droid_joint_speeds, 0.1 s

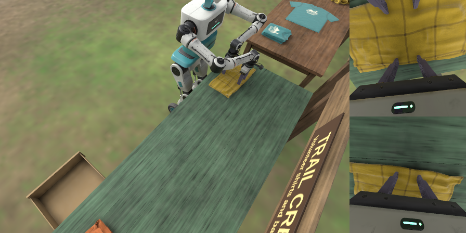R joints 76 7 -89 75 76 -86 -107, 479 11 828, 0 -1 -100, -8 -100 1, 66. L joints 81 19 -101 115 76 -82 93, 325 27 828, 0 0 -100, -9 -100 0, 65. Torso joints 363. Base. Camera 692 -1131 1965, -31 40 -86, 77 64 2

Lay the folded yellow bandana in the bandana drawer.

[-0.04, -0.02, -0.02, -0.05, -0.03, 0.04, -0.03, 0.48, -0.04, -0.02, -0.03, -0.02, -0.05, 0.02, 0.01, 0.49, 0.000, 0.000, 0.000, 0.00]
